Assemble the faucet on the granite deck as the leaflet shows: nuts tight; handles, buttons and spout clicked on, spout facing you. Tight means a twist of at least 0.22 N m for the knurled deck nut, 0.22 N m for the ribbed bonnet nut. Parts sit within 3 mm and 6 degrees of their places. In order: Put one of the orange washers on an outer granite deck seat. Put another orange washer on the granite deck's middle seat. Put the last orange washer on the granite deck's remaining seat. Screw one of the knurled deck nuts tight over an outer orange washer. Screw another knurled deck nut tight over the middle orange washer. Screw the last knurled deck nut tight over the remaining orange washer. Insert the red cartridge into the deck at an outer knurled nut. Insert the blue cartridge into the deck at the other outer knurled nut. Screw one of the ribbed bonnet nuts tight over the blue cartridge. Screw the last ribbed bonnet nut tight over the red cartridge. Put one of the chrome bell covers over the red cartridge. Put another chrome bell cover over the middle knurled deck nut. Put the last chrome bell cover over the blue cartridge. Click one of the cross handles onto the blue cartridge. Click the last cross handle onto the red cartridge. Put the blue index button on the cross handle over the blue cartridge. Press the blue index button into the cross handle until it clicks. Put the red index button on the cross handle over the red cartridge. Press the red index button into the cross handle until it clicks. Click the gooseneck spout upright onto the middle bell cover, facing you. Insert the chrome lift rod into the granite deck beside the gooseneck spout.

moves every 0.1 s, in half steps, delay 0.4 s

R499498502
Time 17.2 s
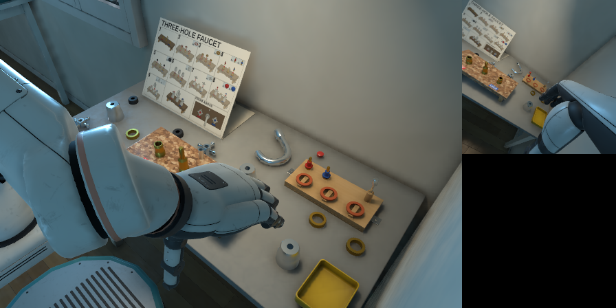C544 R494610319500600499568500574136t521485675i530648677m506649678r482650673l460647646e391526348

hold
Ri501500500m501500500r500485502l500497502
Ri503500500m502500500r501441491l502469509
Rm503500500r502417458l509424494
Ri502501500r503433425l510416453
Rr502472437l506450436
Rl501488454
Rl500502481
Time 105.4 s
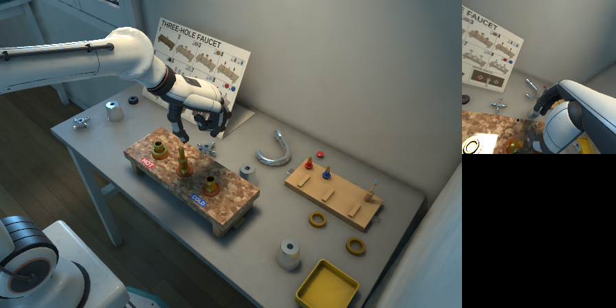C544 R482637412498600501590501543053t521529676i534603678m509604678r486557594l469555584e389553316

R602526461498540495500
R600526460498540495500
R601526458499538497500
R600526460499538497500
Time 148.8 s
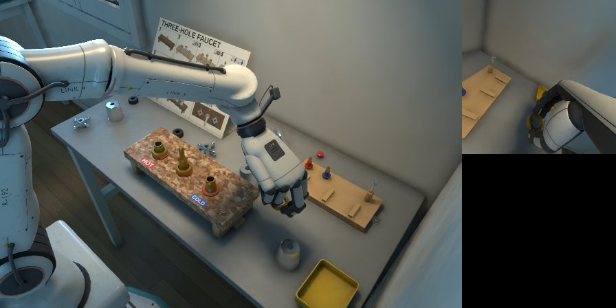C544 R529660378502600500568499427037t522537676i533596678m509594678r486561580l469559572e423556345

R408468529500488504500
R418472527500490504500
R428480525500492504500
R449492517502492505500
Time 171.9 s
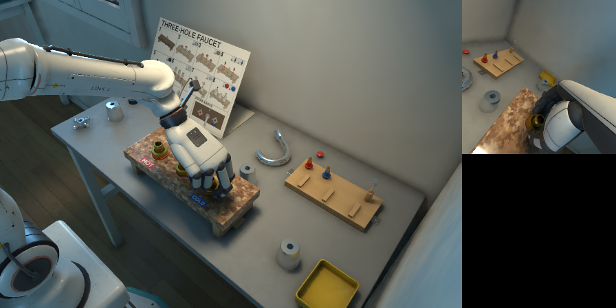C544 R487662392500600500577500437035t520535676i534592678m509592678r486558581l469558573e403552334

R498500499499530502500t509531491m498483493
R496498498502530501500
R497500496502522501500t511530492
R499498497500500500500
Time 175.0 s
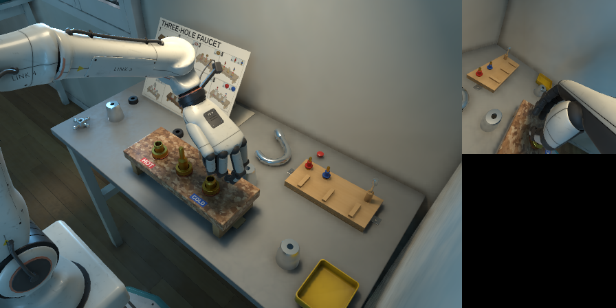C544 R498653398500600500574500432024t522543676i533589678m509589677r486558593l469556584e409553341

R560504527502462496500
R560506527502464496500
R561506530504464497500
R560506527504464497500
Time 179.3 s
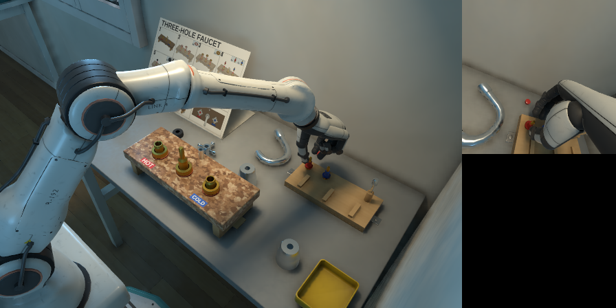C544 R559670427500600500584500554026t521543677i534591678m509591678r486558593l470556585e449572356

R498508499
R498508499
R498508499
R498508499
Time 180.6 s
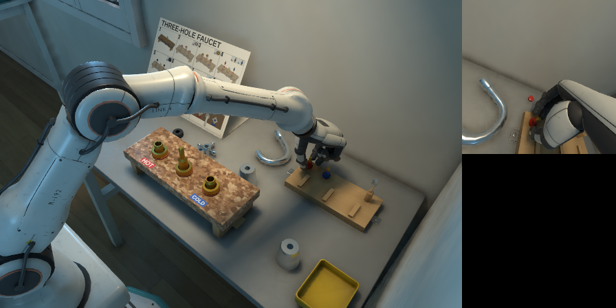C544 R559676427500600500584500554026t521543677i534590678m509590678r486558593l470556585e450573357

Rt500505500i500495500m500495500
Rt500503500i500495500m500495500
Rt500500499i500500499m500495500
Rm500494499
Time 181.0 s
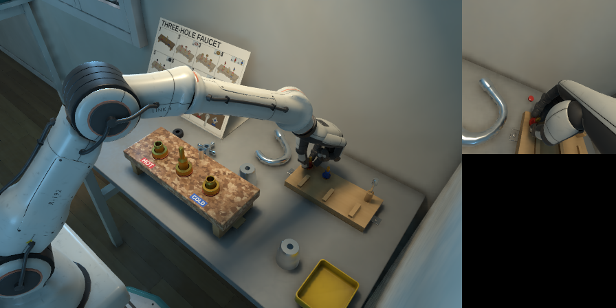C544 R559676427500600500584500554012t522550677i534584678m509584678r486558593l470556585e450573357

Rt500507498i499497499m500499499l500500499
Rt501511498i499494499m499499498r500500496l500500496
hold
Rt501507498m500497498r500500496l501501496
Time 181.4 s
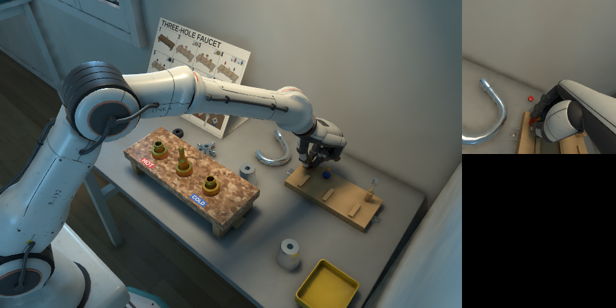C544 R559676427500600500584500554005t521552677i534580678m509578678r486558593l470556585e450573357

Ri498493498r500500496l501501496
Rm500498499r500501496
Rt501507498r500501496l500501497
Rt501508498r500501496l500501497
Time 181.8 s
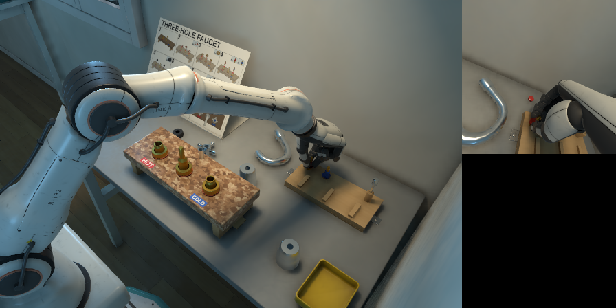C544 R559676427500600500584500554002t521555677i534581678m508576677r486557590l470556581e450573357

R500488500r500501496l500501497
R500476500r500501496l500501497
R499462497i499493498r500501497
R499456497t502509498r499502498l500501498
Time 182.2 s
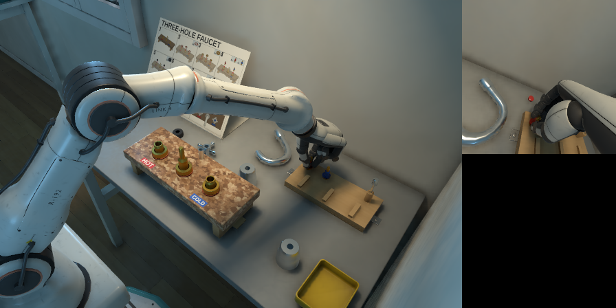C544 R559676427500600500584500554002t521554677i534580678m509576677r486558585l470557577e450573357

R496452498
R489454499500502500500t502509497i498492497
R467456499r500501499
R440458500500504500500t502509497m500498500
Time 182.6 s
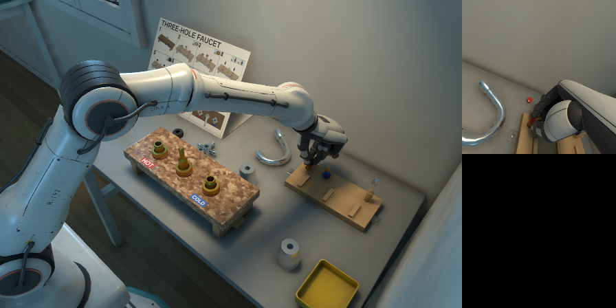C544 R559672427500600500584500554002t521555677i534580679m509576677r486559580l469559573e449572356

R416464499500506500500t502510497
R403468497m500499500
R396470498499504502500
R396472498499506502500
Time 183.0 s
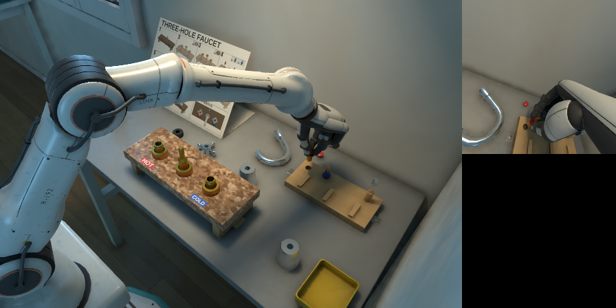C544 R556663427500600500585500553001t521555677i534580678m509576677r485560579l469560572e445568354

R396476498
R394476497496504503500
R394476497496506503500
R394476497
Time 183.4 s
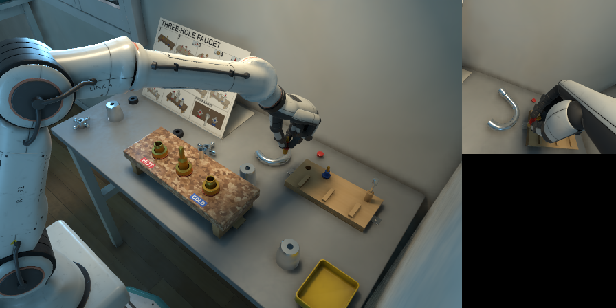C544 R536655426501600501587499550001t521555677i534580678m509576677r486561579l469560572e429559348

R396478498498504504500
R396478498498506504500
R396478498t503510497i497491497
R394476497498504504500
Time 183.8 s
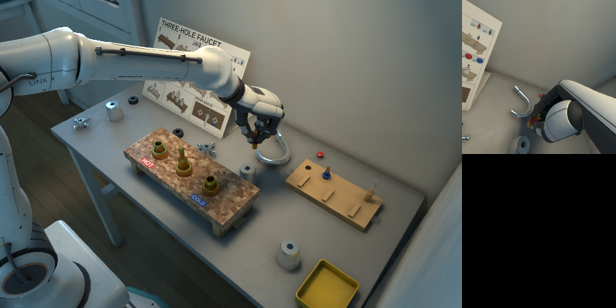C544 R513650426501600500589499546001t521555677i534580678m509576677r486561579l469560572e413553340

R394478497498504504500
R394478499498504504500
R395478500498504504500
R396480498500504504500
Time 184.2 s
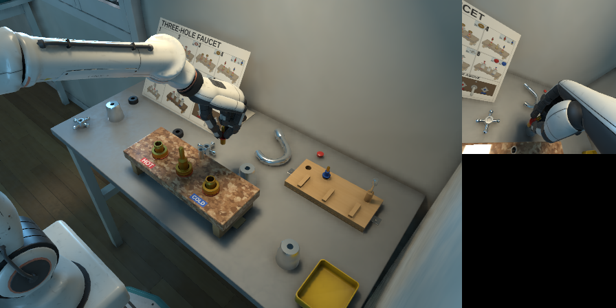C544 R491646426502600500590498543001t521555677i534580678m509576677r486561579l469560572e400551329

R405484498500504504500
R416490499498504504500
R437500501
R460508500498502504500
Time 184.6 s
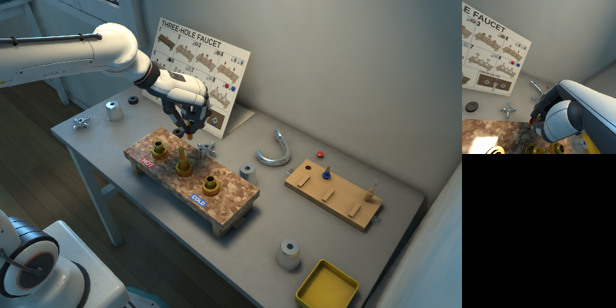C544 R468641425502600500592498540001t521555677i534580679m509575677r486561579l469560572e394552317

R480518499
R494524499
R500520500
R500510500
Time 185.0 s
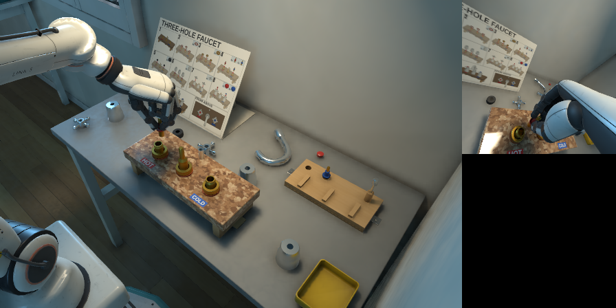C544 R450638425502600501593498537001t521555677i534580679m509575677r486561579l469559572e394553310

hold
R501500498
hold
hold
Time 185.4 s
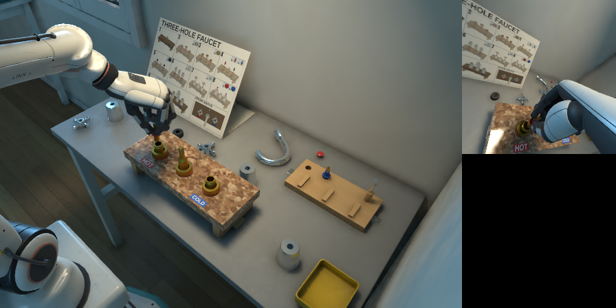C544 R447643425501600500593499536001t521555677i534580679m509575677r486561579l469559572e395553311

hold
hold
hold
R503500499
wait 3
R499500497
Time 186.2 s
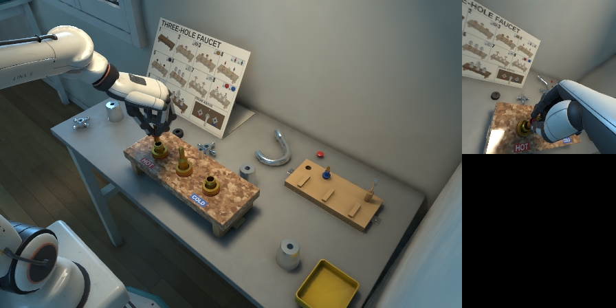C544 R447643425500600500593500536001t521555677i534580679m509575677r486561579l469559572e395553311

R499504497
R496508498
R498510499
R501510498
R501510498
R500510500
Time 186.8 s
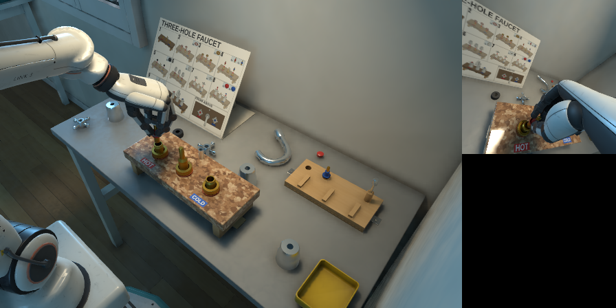C544 R447644425500600500593500536001t521555677i534580679m509575677r486561579l469559572e395553311

R500510500
R501512498
R501512498
R501510498
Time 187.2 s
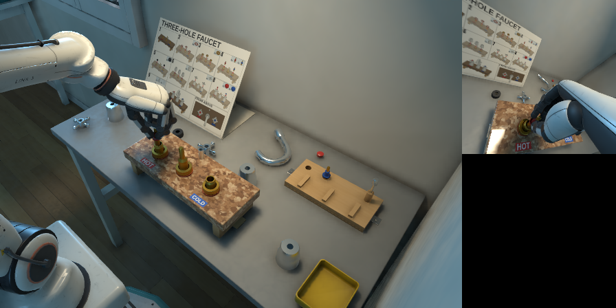C544 R447646425500600500593500536001t521555677i534580679m509575677r486561579l469560572e395553311

R499510497
R499508497
R500506500
R500504500
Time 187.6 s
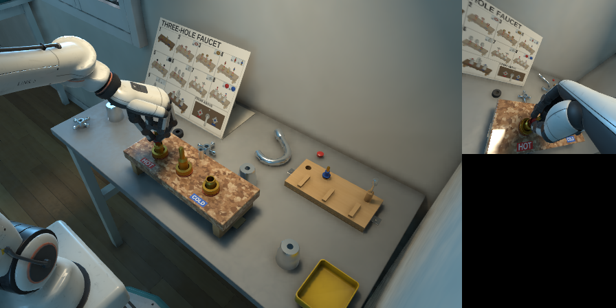C544 R447649425500600500593500536001t521555677i534580679m509575677r486561579l469559572e396553312

R501504498
hold
hold
Rt502509497i499492497m501500500
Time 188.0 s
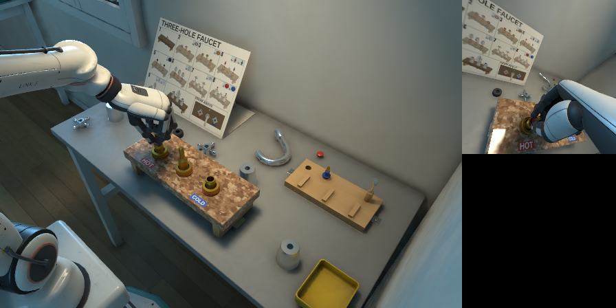C544 R447651425500600500593500536001t521555677i534580679m509575677r486561579l469560572e396553313

Rt501504499i499496499m501500500
Rt500499500i499500500m499500500
Rt500499500i499501500m499501500
Rt500498500i500502500m500502500
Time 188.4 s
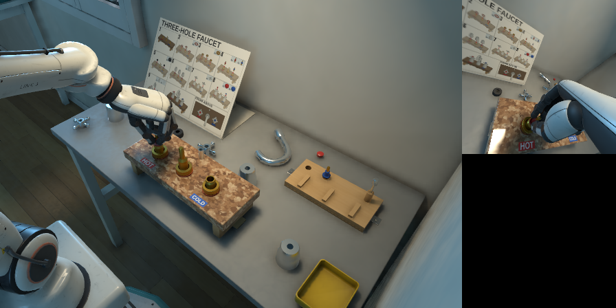C544 R447652425500600500593500536001t521555677i534580679m509575677r486561579l469559572e396553313

R501498498t500498500i500502500m500503500
Rt500497500i500504500m500505500
R500494500t500494500i500506499m500509500r500498506l501498505
R500478500i500503499r500498505l500498504
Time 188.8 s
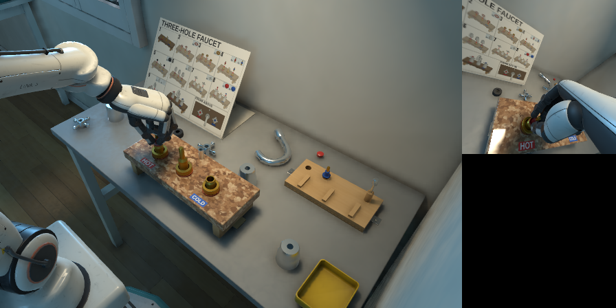C544 R447652425500600500593500536004t521553677i534581679m508576677r486561579l469559572e396553313

R501458498t501499500i500499500m500502501r500498510l501497508
R501446498t501495500i500503500m500505501l500499505
R504450497499502502500r500500505l501500504
R521468497t500496500r500500503l501500502
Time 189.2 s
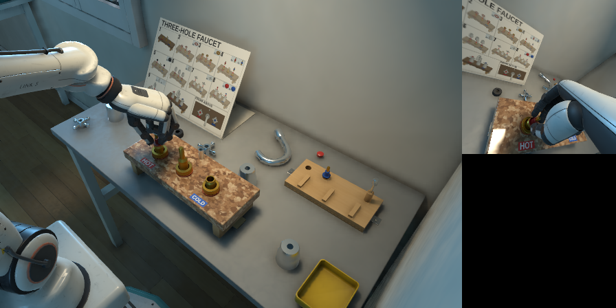C544 R447651425500600500593500536013t521549677i534586679m508582677r486560581l469559573e396553313

R544486497500502500500r500500503l501500502
R573500496500504500500r500499502l500500502
R595506493500506500500r500499502l500500502
R607510490500506500500
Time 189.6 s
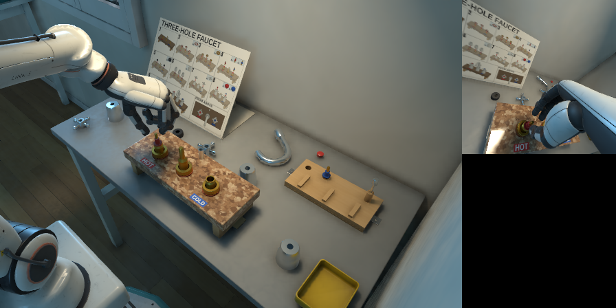C544 R447641425500600500593500536024t522544677i534589678m509589678r486558590l469556581e395553310

R612512490501506498500l501499501
R611512492502506496500
R609514491500506496500
R607514490500506496500
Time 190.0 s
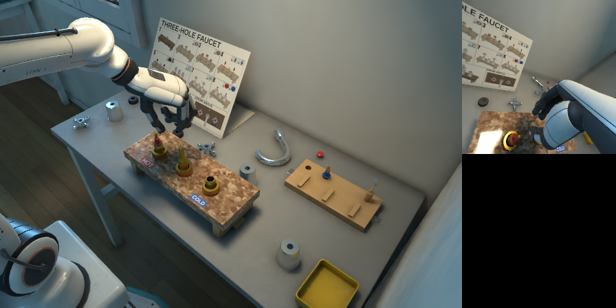C544 R462640424499600500594501533026t521543677i534590678m509590678r486557593l469556584e394552315

R609514491502508496500
R609514491502508496500
R611514492500506496500
R609514491500506496500
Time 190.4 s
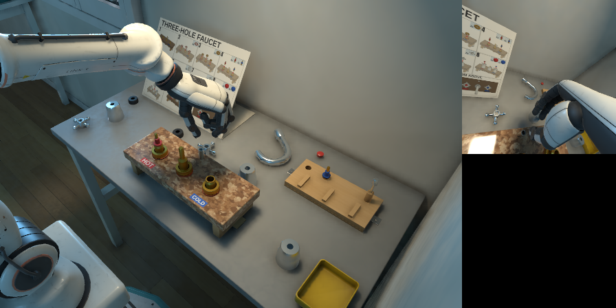C544 R485643423498600500595502530026t521543677i534590678m509590678r486557594l470555585e398551327

R607514490502506496500
R610514489502506496500
R609514491500508496500
R609516491500508496500
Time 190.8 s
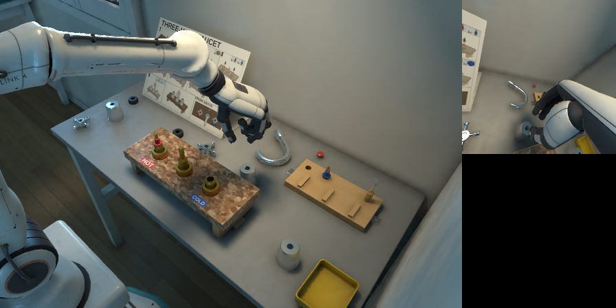C544 R510647421498600499597502525026t521543677i534590678m509590678r486557594l470555585e409552338

R606516492502506496500
R608518493502506496500
R606520492502506496500
R595524493500506496500
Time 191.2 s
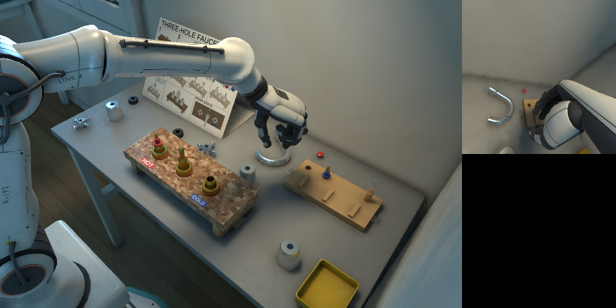C544 R533650419498600499598502521026t521543677i534590678m509590678r486557594l470555585e424557347

R580526492500506496500
R550532498503504495500
R526538497
R509536500502502496500
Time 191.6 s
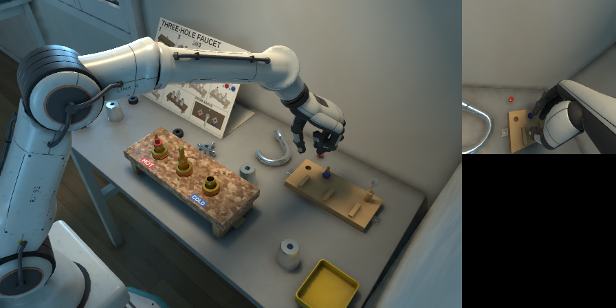C544 R557654418498600499599502517026t521543677i534590678m509590678r486557594l470555585e441566354

R501530503
R496518503499502497500
R497506501
R498500499
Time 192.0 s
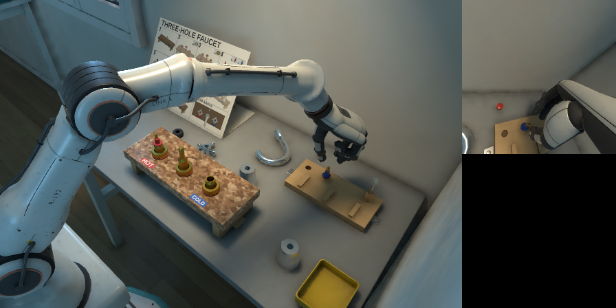C544 R569662417499600500599501514026t521543677i534590678m509590678r486557594l470555585e450573357

hold
R498498499
hold
hold
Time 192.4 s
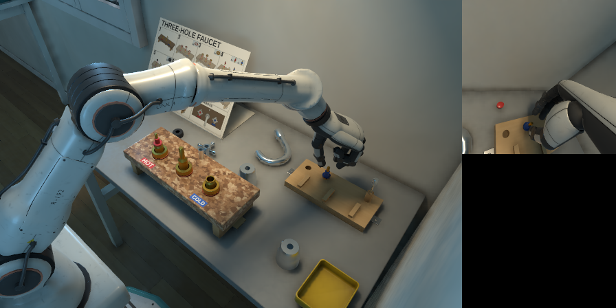C544 R570666417500600500599500513026t521543677i534590678m509590678r486557594l470555585e451574358

hold
hold
R496496500
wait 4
R499502497
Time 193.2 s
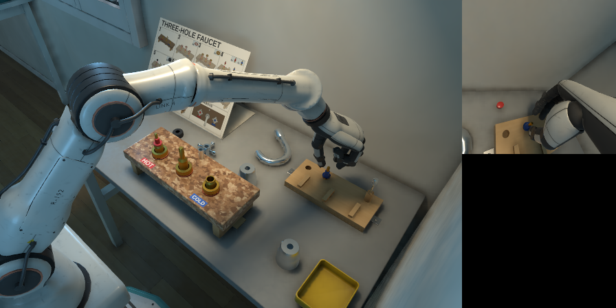C544 R570666417500600500599500513026t521543677i534590678m509590678r486557594l470555585e451574358

R501508498
R501510498
R500510500
R498508499
R498510499
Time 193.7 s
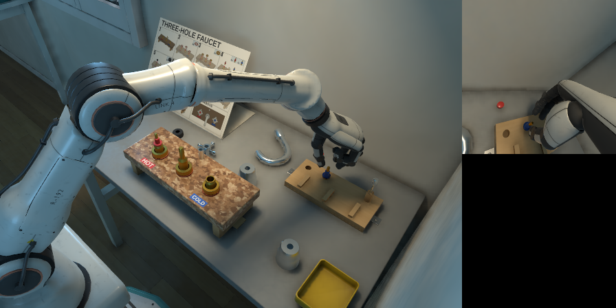C544 R570667417500600500599500513026t521543677i534590678m509590678r486557594l470555585e451574358

R498508499
R498510499
R498510499
R498510499
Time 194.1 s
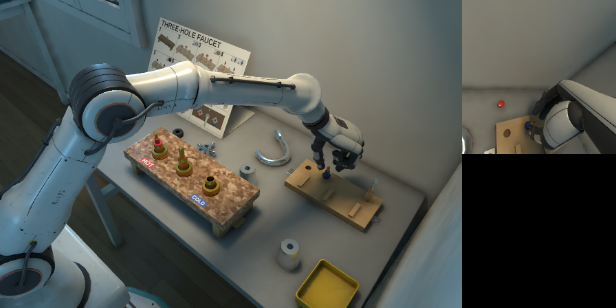C544 R570669417500600500599500513026t521543677i534590678m509590678r486557594l470555585e452575358

R498508499
R498510499
R498510499
R498510499
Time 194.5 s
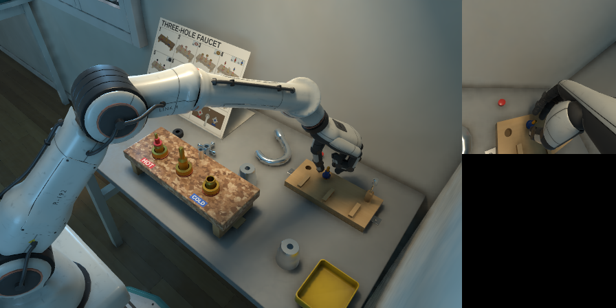C544 R570672417500600500599500513026t521543677i534590678m509590678r486557594l470555585e452575358

R498508499
R498508499
R498504499
hold
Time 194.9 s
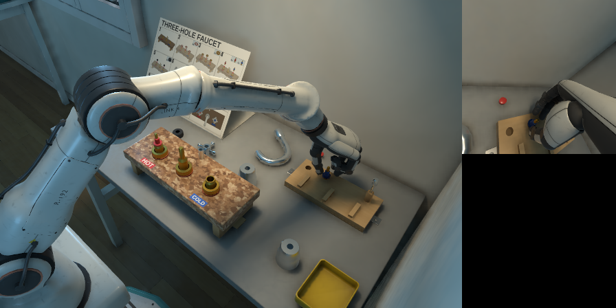C544 R570674417500600500599500513026t521543677i534590678m509590678r486557594l470555585e453576359

hold
Rt500505500i500496500m500496500
Rt500506500i500495500m500495500
Rt500506500i500495500m500495500
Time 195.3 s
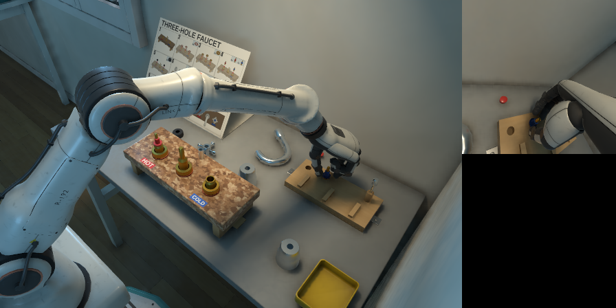C544 R570676417500600500599500513026t521543677i534590678m509590678r486557594l470555585e453576359

Rt500505500i500495500m500495500
Rt500505500i500495500m500495500
Rt500505500i500494500m500495500
Rt500505500i500494500m500495500
Rt500500499i500499500m500495500
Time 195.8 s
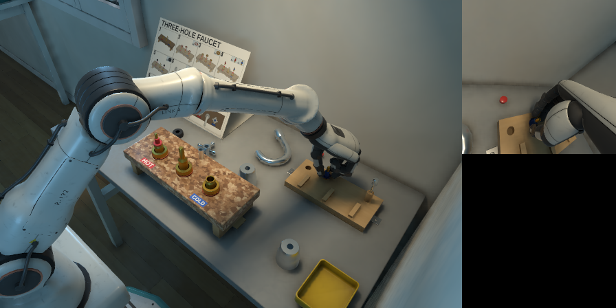C544 R570676417500600500599500513016t522548677i534586678m509586678r486557594l470555585e453576359

Rm500494499
Rt500505499i499496499m500499499r500500499
Rt500510498i499494498m500499498r500501497l500501498
Ri499494498m500499498r500500496l501500496
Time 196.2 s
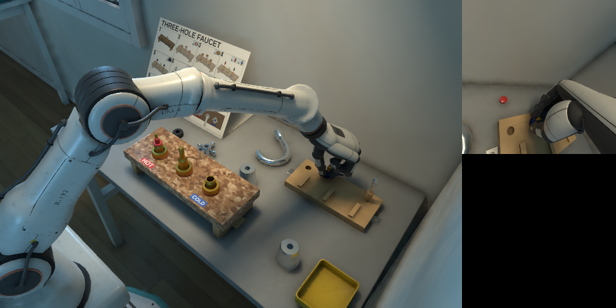C544 R570676417500600500599500513005t521553677i534580679m509579678r486557594l470555585e453576359

Rm500497498r500500496l501501496
Rt502508498r500500496l501501496
R499498497m500497499r500500496l501501496
Rr500501496l500501497
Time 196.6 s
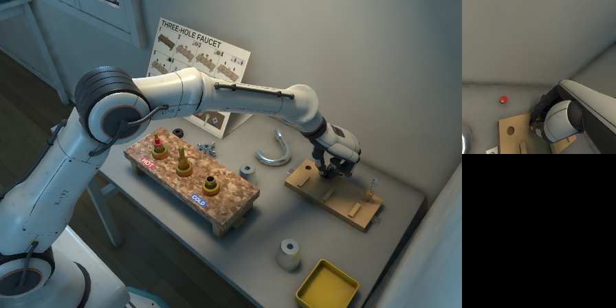C544 R570676417500600500599500513003t521554677i534579678m509577677r486557592l470556583e453576359

Rr500501496l500501497
R498494499r500501496l500501497
R498484499
R500470500r499501497l500501498
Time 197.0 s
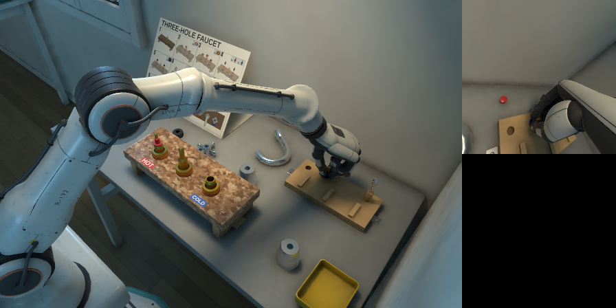C544 R570676417500600500599500513002t521554677i534579678m509577677r486557587l470557578e453576359

R500460500
R495460497500502500500
R485464495500504500500r500502499
R469466491500504500500
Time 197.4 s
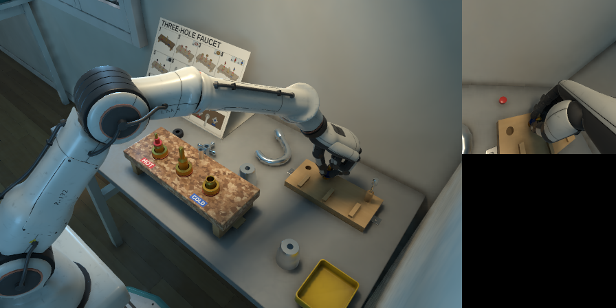C544 R570674417500600500599500513002t521554677i534579678m509577677r486558582l470558574e453576359

R445464484500506500500
R424464478500510500500
R410462474499510502500t502510497i498494498r499501499l500500499
R407464472499510502500i498493498m500497499
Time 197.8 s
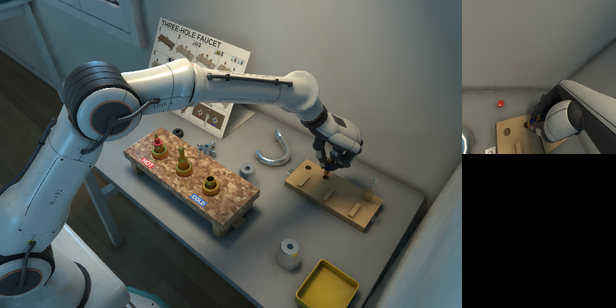C544 R568667417500600500599500511002t521554677i534579678m509577677r486560581l469559573e450573358

R407464472499510502500t502511497
R403466470498510504500
R403466470498512504500m500496498
R403466470498512504500i498492497
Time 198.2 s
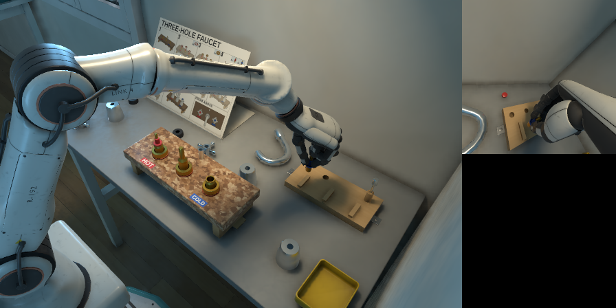C544 R551659412501600501600499504002t521554677i534579678m509577677r486561580l469559573e437563352

R405466471498510504500
R404466473498510504500
R402466472498510504500
R403468470498510504500
